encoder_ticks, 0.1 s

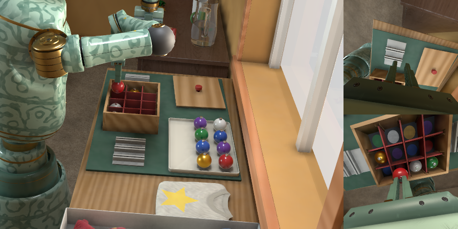R joints 112 7 -100 116 -113 94 95, 351 26 898, 0 0 -100, -28 -96 0, 9. L joints 120 48 -105 104 -111 104 -85, 510 239 958, 0 0 -100, 96 -28 0, 20. Torso joints 240. Base. Camera -31 -1631 1768, 29 81 -51, 95 -29 9
3317,2131,911,3364,760,3113,3133,9,3417,2593,853,3227,786,3228,1080,20,240,0,0,2048

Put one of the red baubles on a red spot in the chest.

3291,2125,887,3361,733,3094,3147,7,3417,2593,853,3227,786,3228,1080,20,240,0,0,2048
